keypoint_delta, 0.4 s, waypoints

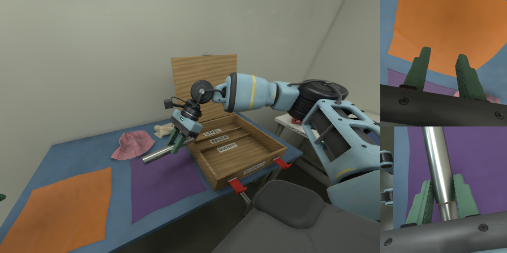R -62 313 320, -48 81 -33, -57 0 82, 27. L -451 313 130, 21 97 14, -57 0 82, 35. Base. Head -35 35. Camera 460, 0 57 82, 100 0 0

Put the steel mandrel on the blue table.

R500498500485501522515501478 L500500500 B505567468
